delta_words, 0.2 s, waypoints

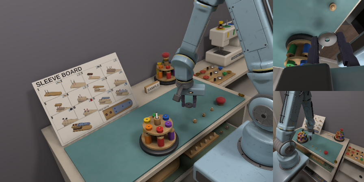R 138 525 741, 0 100 0, 96 0 -27, 32. Camera 645, -6 51 86, 99 12 0

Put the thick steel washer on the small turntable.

R left 38 up 26 near 24 tipaway 0 close 32
